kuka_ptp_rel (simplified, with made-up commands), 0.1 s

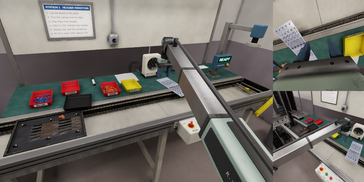R joints -27 99 247 247 0 -99 -11, 921 452 139, -1 0 -100, -63 78 1, 57. Camera -52 264 566, 81 31 -50, 38 -92 4

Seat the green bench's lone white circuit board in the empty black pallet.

PTP_REL {A1 0.89, A2 -0.62, A3 10.0, A4 10.0, A5 0.05, A6 0.55, A7 -3.07}
